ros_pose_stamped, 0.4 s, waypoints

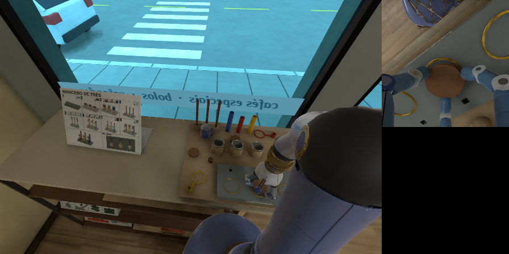R 336 -78 70, 1 0 -100, 91 40 1, 51, tips 0 -34 146, 28 17 145, -29 17 146. Base. Camera 20 161 698, 69 9 -71, 12 -99 0
pose: {position: {x: 0.3361, y: -0.0777, z: 0.0696}, orientation: {x: 0.545, y: 0.838, z: 0.002, w: 0.002}}
gripper: {position: 0.0512}
thumb: {thumb_x: 0.0000, thumb_y: -0.0342, thumb_z: 0.1458}
index: {index_x: 0.0283, index_y: 0.0171, index_z: 0.1455}
middle: {middle_x: -0.0289, middle_y: 0.0171, middle_z: 0.1457}
base: {forward: 0.0000, left: 0.0000, turn_left: 0.000}

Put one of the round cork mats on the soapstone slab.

pose: {position: {x: 0.3364, y: -0.0812, z: 0.0592}, orientation: {x: 0.542, y: 0.840, z: -0.002, w: 0.001}}
gripper: {position: 0.0360}
thumb: {thumb_x: 0.0000, thumb_y: -0.0166, thumb_z: 0.1399}
index: {index_x: 0.0074, index_y: 0.0048, index_z: 0.1372}
middle: {middle_x: -0.0078, middle_y: 0.0041, middle_z: 0.1367}
base: {forward: 0.0004, left: 0.0005, turn_left: 0.001}
